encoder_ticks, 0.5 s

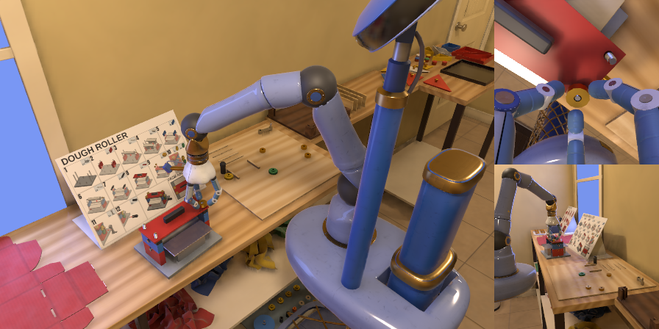R joints -58 20 -16 101 6 60 116, 374 312 139, 0 0 -100, 24 -97 0, 30, tips 0 -23 146, 20 11 145, -21 11 146. Torso joints 517. Base. Camera -395 796 909, 62 -53 -58, -66 -75 -1
1387,2273,1861,3202,2121,2725,3363,30,0,-23,146,20,11,145,-21,11,146,517,0,0,2048

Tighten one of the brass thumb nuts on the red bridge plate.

1497,2265,1996,3205,2068,2720,2676,35,0,-25,147,22,12,146,-22,13,147,517,0,0,2048
